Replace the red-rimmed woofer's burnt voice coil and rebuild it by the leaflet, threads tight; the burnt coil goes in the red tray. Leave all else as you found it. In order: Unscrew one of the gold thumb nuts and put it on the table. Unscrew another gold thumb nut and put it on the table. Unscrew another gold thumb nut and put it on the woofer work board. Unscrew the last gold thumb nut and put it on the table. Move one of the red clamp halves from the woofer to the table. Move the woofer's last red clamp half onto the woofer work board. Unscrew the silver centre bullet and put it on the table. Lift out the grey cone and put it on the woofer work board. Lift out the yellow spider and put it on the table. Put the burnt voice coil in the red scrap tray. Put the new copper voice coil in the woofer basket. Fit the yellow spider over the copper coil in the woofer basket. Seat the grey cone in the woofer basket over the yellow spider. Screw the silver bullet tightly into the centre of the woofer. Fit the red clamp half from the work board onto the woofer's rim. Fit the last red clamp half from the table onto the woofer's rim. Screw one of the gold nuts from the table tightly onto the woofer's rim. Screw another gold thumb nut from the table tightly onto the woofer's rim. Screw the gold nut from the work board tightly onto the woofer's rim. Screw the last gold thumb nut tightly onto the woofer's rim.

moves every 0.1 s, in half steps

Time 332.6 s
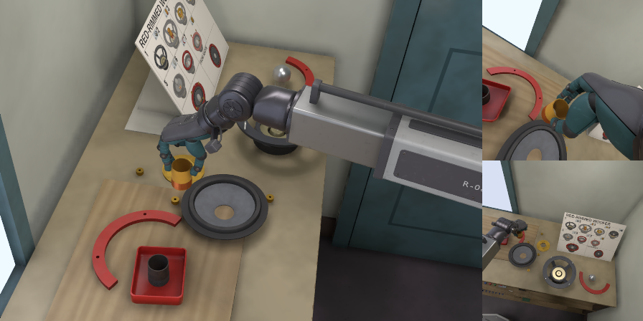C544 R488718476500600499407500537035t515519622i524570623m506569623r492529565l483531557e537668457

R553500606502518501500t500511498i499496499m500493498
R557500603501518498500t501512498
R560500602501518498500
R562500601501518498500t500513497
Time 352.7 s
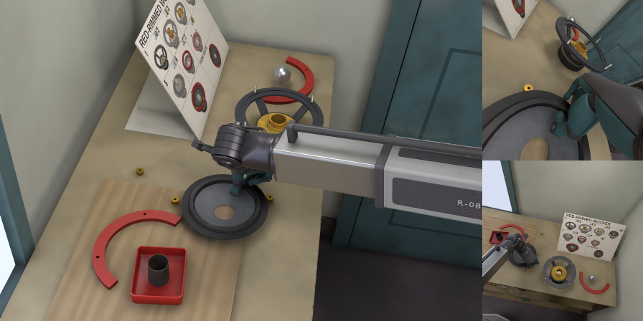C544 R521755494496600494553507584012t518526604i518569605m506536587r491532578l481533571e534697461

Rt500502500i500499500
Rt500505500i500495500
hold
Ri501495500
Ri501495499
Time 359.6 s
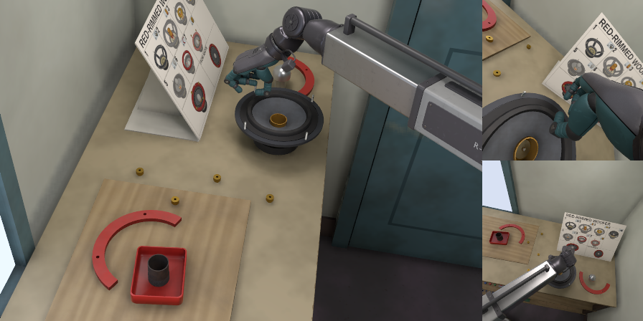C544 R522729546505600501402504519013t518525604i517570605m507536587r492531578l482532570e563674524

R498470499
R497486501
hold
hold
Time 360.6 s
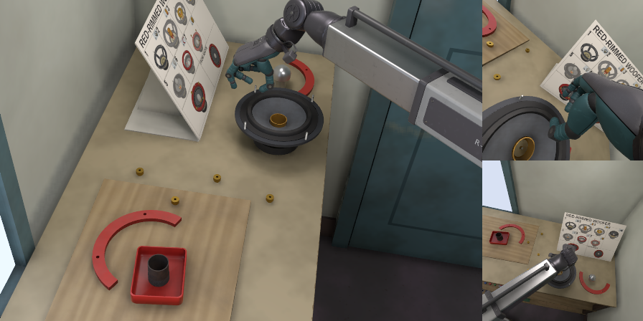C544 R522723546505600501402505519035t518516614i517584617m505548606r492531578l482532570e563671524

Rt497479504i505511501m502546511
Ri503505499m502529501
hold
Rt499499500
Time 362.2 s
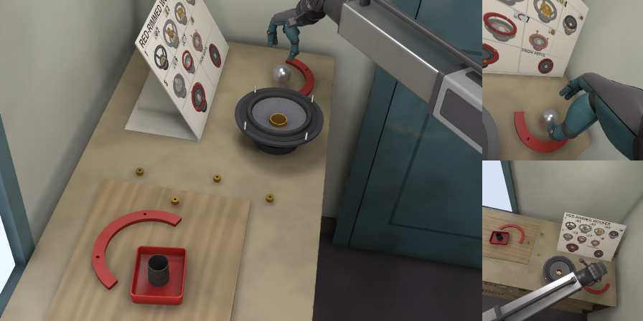C544 R545728595500600499443501582061t515509622i524585623m506585623r492531578l482532570e576676552

R514556522503512499500t500501500i500500501m501500500r500500499l501500500
R504550506i500501500m500501500l500500501
R500534500
R498516499
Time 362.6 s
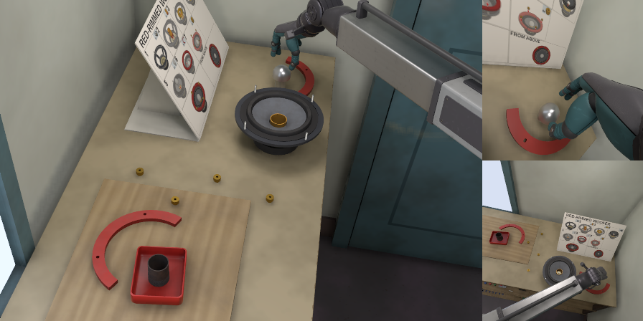C544 R547738598500600500447500585059t515511622i524585623m506584623r492531578l482532570e576685554

hold
hold
hold
R500514500
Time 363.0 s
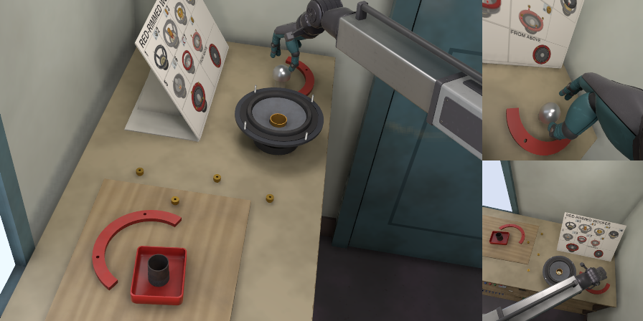C544 R547738598500600500447500585059t515510622i524585623m506585623r492531578l481532571e576685554

R497528501
R497532501
R498530499
R500528500
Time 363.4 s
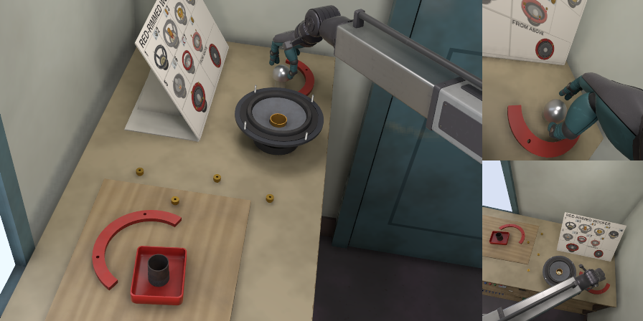C544 R547746598500600500447500585059t515510622i524585623m506585623r492531578l481532571e576691554

R498526499
R498516499
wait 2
Rt500504500i500502500m500497500
Rt500508500i500499500m500493500
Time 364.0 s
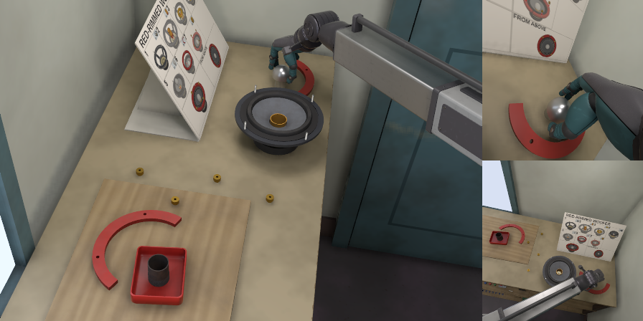C544 R547748598500600500447500585059t515511622i524585623m506584623r492531578l481532571e576694554

Rt500511500i500495500m500490500
Ri500492500m500495500
Rt500495500i500492500m500495500
Ri500494500m500500499
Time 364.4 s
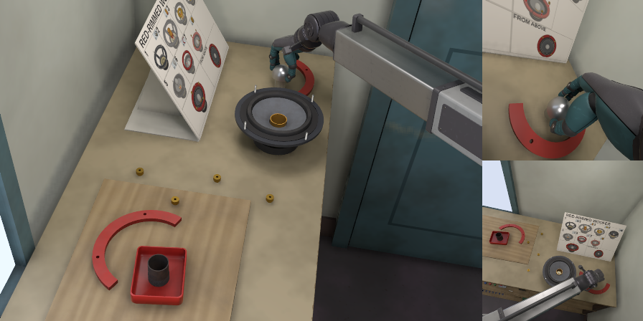C544 R547748598500600500447500585046t515517623i524580623m506578623r492531578l481532571e576694554

Ri500494500
Rt500510498i500502500m500495499r500500498l501500499
Rt501523495i499497499m500489497r500499496l502499496
Rt502531492i499492499m500484496
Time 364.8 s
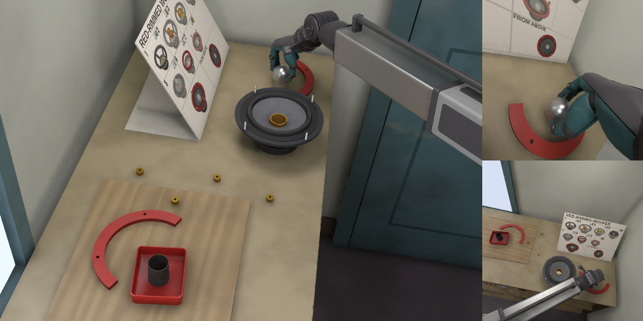C544 R547748598500600500447500585045t515517622i524577623m506576622r492531577l482532569e576694554

Rt502526493i499489499r500499496l502499496
Rt502528492i499485498m499480495r500499496l502499496
Rr500499496
Rt502529491m499480494r500499496l501499496
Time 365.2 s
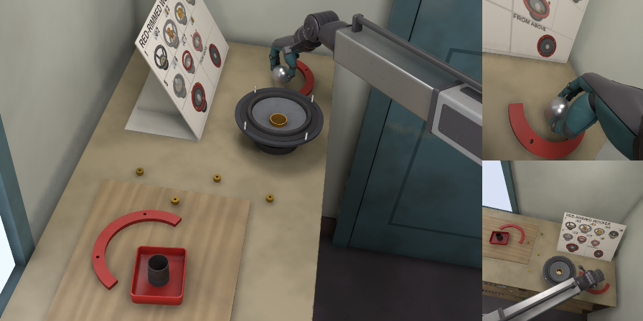C544 R547748598500600500447500585042t516518622i524575623m506575623r492530572l483530564e576694554

Rm500481494r500499496l501500496
Rt501522495i499491499m500486496r500499496
Rt501519496i499493499m500487497r500499496l500500498
R500486500t500518496r500499496l500500498
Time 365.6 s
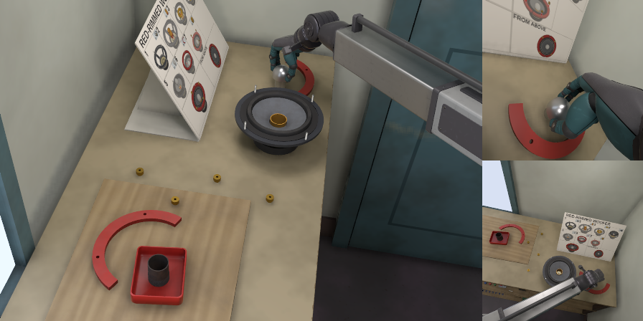C544 R547748598500600500447500585043t515517622i524575623m506575623r492529569l484530560e576694554

R500460500t500517496i499494499m500488497r500500496
R498432499
R499412497t500519495i500493499m500487496r499500497l500501499
R499404497500498500500t501524494i499490499m500485495r499500497
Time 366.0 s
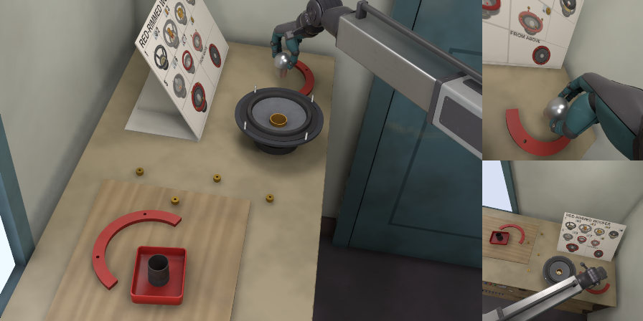C544 R547735598500600500447500585043t515517622i523576623m506575623r492528565l483530558e576682554

R496402494500492500500t501528492i499488498m500483494
R492420474498470499500t502531491i499487498m500481494r500501498
R488448447498438499500
R487474431497416501500
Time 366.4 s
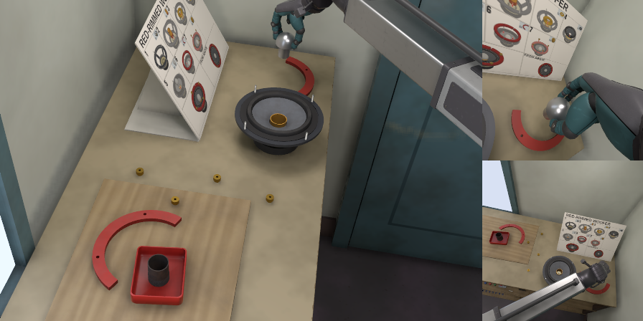C544 R546718592501600500428501570042t515517622i524575623m507574623r492529564l483531556e579668553

R485490426499410502500
R485498426499408502500
R487502425497408501500t501530491i498489499m499482494
R491502427496408500500t501529491m499483494
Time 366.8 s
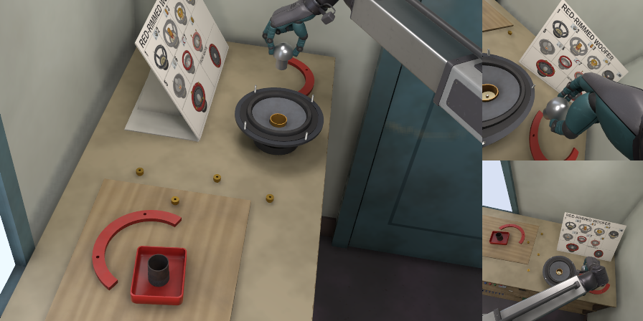C544 R543717578501600501402500518042t515517622i524575623m507574623r492529564l483531557e581666554

R493502428496410500500t501528492i499490499
R492502425497412501500t501526493m499484495
R494502421497418501500t501524494i499491499
R496504416496436498500t501522495i499492499m500485496
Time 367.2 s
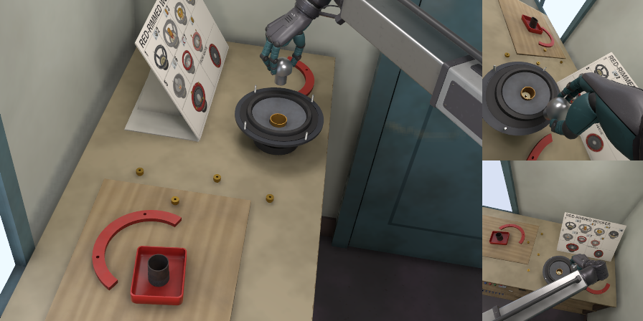C544 R541717560499600501415500447043t515517622i524575623m506574623r492529564l483531557e575667554

R497506410496460498500t501521495i499493499m500486496
R498518417496470498500t501520495m500487496
R499532442498466499500i499494499
R500542469498460499500t501522494i499492499m500485495
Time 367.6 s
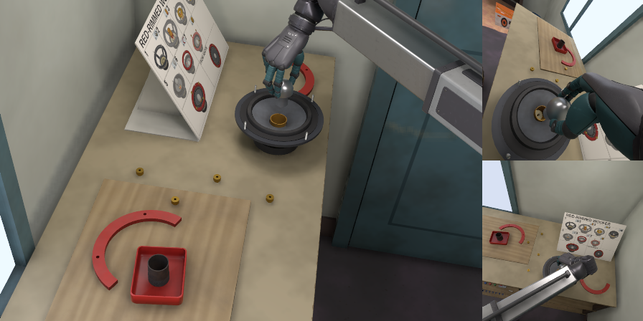C544 R541720544500600501431500428043t515517622i524575623m506574623r492529564l483531557e570670544

R499548488498460499500t501527492i499489498m500483494
R498538499498470499500t501530491i499487498m500481493
hold
hold
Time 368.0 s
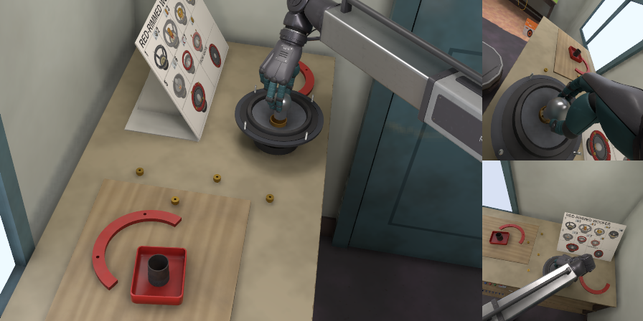C544 R541728542500600500451500413042t515517622i524575623m506574623r492529564l483531557e565676546

R501500498t502531490
hold
Rt501530491i499489498
R497500501500498500500t501528492i499489499m499482494
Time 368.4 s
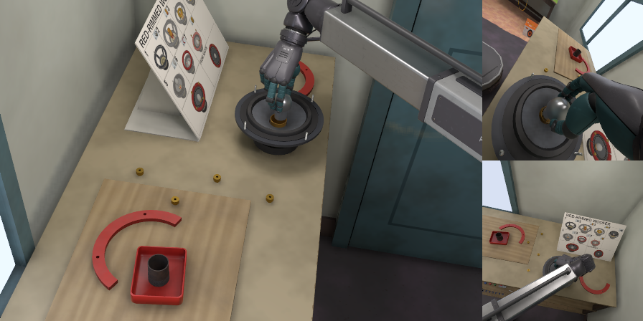C544 R542729542500600500451500413042t515517622i524575623m506574623r492529564l483531557e565677546

R496510500500486500500
R496520500500474500500t501527493i499491499m500483494
R496526500500462500500t501525494m500484495
R498526499498454499500t500522495i499492499m500485495
